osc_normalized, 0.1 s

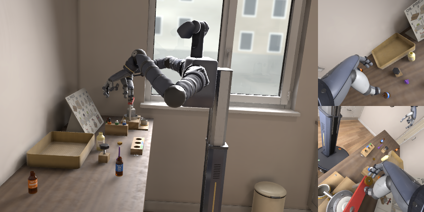R 444 -379 219, 0 0 -100, -11 99 0, 35, tips 15 22 124, 23 72 125, 6 71 125, -10 40 66, -21 39 60. L 469 290 375, 0 0 -100, -100 0 0, 73, tips 15 -3 125, 24 -91 126, 7 -91 125, -10 -40 66, -22 -39 60. Base. Camera 298 1838 682, -3 -98 -22, -100 1 6

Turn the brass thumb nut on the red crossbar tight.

[0.002, 0.001, 0.003, 0.007, -0.001, 0.246, 0.45, 0.000, 0.000, 0.000, 0.000, -0.006, 0.000, 0.000, -0.006, 0.000, 0.000, 0.000, 0.000, 0.000, 0.000, 0.000, 0.000, 0.000, 0.000, 0.000, 0.000, 0.000, -0.53, 0.000, 0.000, 0.000, 0.000, 0.000, 0.000, 0.000, 0.000, 0.000, 0.000, 0.000, 0.000, 0.000, 0.000, 0.000, 0.000, 0.000, 0.000]
